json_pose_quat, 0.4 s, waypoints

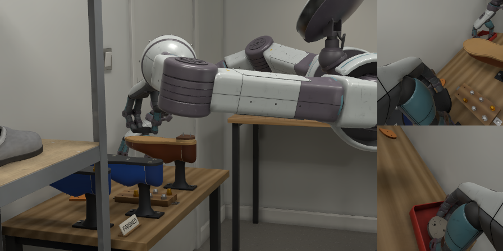R 822 -615 29, 1 -2 -100, 93 37 0, 49, tips 22 23 153, 30 91 155, 6 93 155. L 699 -105 260, 0 0 -100, -83 56 0, 48, tips 22 -23 153, 31 -91 155, 7 -92 155. Base. Camera 411 1650 567, 9 -98 -17, -100 -9 -1
{"right": {"position": [0.822, -0.615, 0.029], "rotation": [0.008, 0.563, 0.827, -0.003], "gripper": 0.049, "thumb": [0.022, 0.023, 0.153], "index": [0.030, 0.091, 0.155], "middle": [0.006, 0.093, 0.155]}, "left": {"position": [0.699, -0.105, 0.260], "rotation": [0.002, 0.470, -0.883, 0.001], "gripper": 0.048, "thumb": [0.022, -0.023, 0.153], "index": [0.031, -0.091, 0.155], "middle": [0.007, -0.092, 0.155]}, "base": [0.000, 0.000, 0.000]}

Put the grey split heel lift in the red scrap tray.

{"right": {"position": [0.823, -0.614, 0.027], "rotation": [0.009, 0.562, 0.827, -0.003], "gripper": 0.034, "thumb": [0.023, 0.035, 0.151], "index": [0.030, 0.083, 0.153], "middle": [0.006, 0.088, 0.154]}, "left": {"position": [0.699, -0.104, 0.261], "rotation": [0.003, 0.472, -0.882, 0.001], "gripper": 0.034, "thumb": [0.029, -0.077, 0.132], "index": [0.029, -0.055, 0.143], "middle": [0.007, -0.072, 0.148]}}
